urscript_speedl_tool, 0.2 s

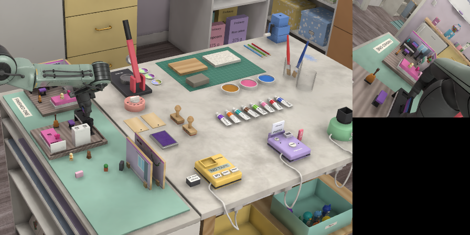R -277 1090 1787, 2 99 16, -50 -13 85, 18, tips 19 30 149, 20 81 150, 8 53 80, -13 50 71. Camera 1951, 3 53 85, 100 -5 0

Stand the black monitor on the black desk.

speedl(in_tool([0.008, -0.006, 0.010, 0.04, 0.05, 0.00]), a=5)
rq_move(248)
set_thumb([0.000, 0.000, 0.000])
set_index([0.000, 0.000, 0.000])
set_middle([0.000, 0.000, 0.000])
set_ring([0.000, 0.000, 0.000])
